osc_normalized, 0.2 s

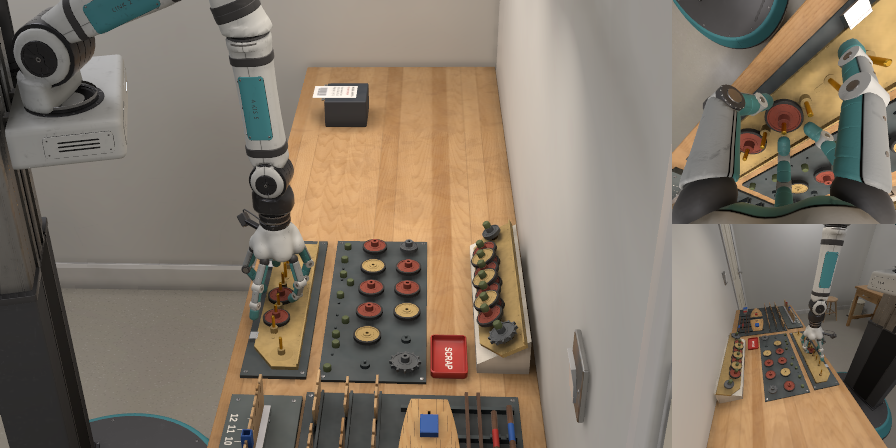R 419 -141 34, 0 0 -100, 94 -35 0, 53, tips 0 -34 146, 90 -30 145, 20 28 146, -21 28 146, -89 -29 145. Base. Camera 293 -1779 1173, 13 84 -52, 99 -17 -4

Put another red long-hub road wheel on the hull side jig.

[0.051, 0.001, 0.153, 0.000, 0.000, 0.007, 0.07, 0.000, -0.038, 0.001, 0.054, -0.017, -0.034, 0.015, 0.020, 0.000, -0.012, 0.020, 0.000, -0.072, -0.021, -0.050, 0.000, 0.000, 0.000]
